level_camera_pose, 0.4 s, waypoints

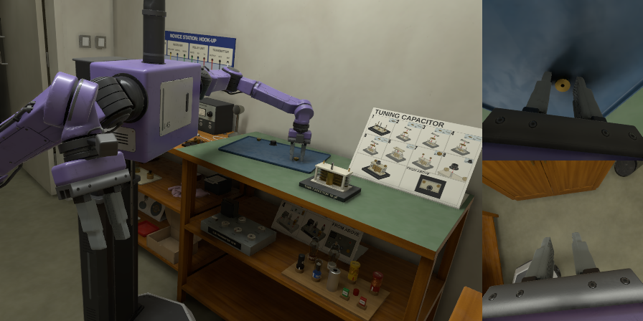R -174 311 498, 33 91 -26, -60 -1 -80, 31. L 287 492 1537, 0 100 0, 99 0 -12, 35. Base. Camera 511, 3 32 95, 100 -9 0
R457578374533591474440499420031 L572623634500600500599500488035 B500500500

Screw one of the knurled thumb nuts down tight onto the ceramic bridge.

L572623634500600500599500489000
